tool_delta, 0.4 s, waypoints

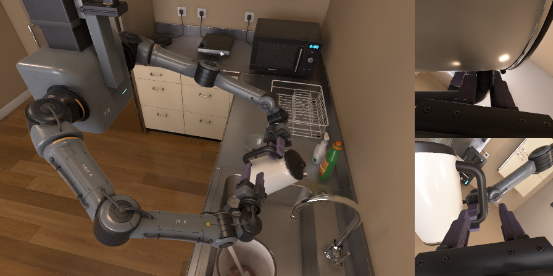R 166 689 549, 22 0 98, -77 -61 17, 51. L 252 666 613, -22 1 -97, 60 -79 -14, 27. Base. Camera 1917, 0 69 72, 100 -1 0

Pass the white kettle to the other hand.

R500500520502497503501 L499503500500500500473 B500500500
